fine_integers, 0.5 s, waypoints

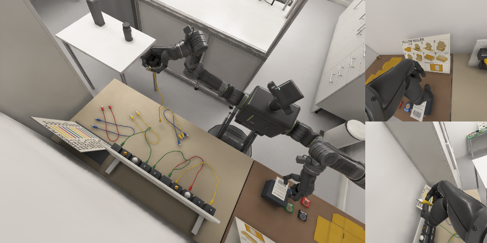R 460 -566 585, 93 0 -37, 0 -100 0, 2, tips 17 34 106, 18 57 109, 7 46 63, -11 44 55, -22 42 50. L 468 177 321, 16 -23 -96, -82 -57 0, 12, tips 17 -28 106, 17 -66 108, 7 -43 74, -10 -40 66, -22 -39 59. Base. Camera 812 -245 1105, -42 -16 -89, -53 85 9
45964,-56593,58508,-26043,-64,-17560,189,1719,3433,10622,1829,5686,10880,674,4558,6270,-1056,4364,5536,-2209,4226,5042,46804,17713,32075,26461,-13828,3805,1192,1710,-2784,10638,1732,-6609,10779,658,-4344,7372,-998,-4005,6584,-2170,-3933,5921,0,0,0

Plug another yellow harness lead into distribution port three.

45964,-56585,58516,-26047,-67,-17558,0,1740,4391,10152,2036,4735,10320,677,4560,6201,-1079,4392,5497,-2149,4174,5081,46805,17720,32074,26455,-13824,3811,1233,1712,-2777,10639,1704,-6593,10768,658,-4350,7388,-1000,-4006,6561,-2149,-3933,5923,-6,-1,0
